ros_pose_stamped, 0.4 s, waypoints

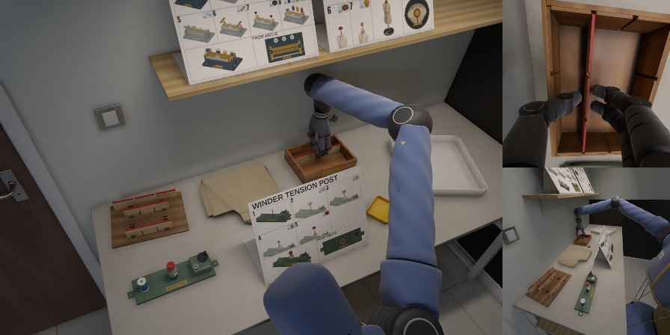R 914 -541 56, -7 0 -100, -100 0 7, 15, tips 0 -19 176, 15 18 178, -15 18 178. Base. Camera -87 212 1184, 64 -28 -71, -40 -92 0
pose: {position: {x: 0.9139, y: -0.5414, z: 0.0559}, orientation: {x: 0.706, y: -0.707, z: -0.026, w: 0.026}}
gripper: {position: 0.0152}
thumb: {thumb_x: 0.0000, thumb_y: -0.0195, thumb_z: 0.1762}
index: {index_x: 0.0152, index_y: 0.0180, index_z: 0.1776}
middle: {middle_x: -0.0152, middle_y: 0.0184, middle_z: 0.1776}
base: {forward: 0.0000, left: 0.0000, turn_left: 0.000}

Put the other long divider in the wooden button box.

pose: {position: {x: 0.9066, y: -0.5006, z: 0.0906}, orientation: {x: 0.706, y: -0.707, z: -0.024, w: 0.028}}
gripper: {position: 0.0154}
thumb: {thumb_x: 0.0000, thumb_y: -0.0190, thumb_z: 0.1762}
index: {index_x: 0.0152, index_y: 0.0188, index_z: 0.1785}
middle: {middle_x: -0.0152, middle_y: 0.0183, middle_z: 0.1784}
base: {forward: -0.0002, left: 0.0006, turn_left: 0.000}
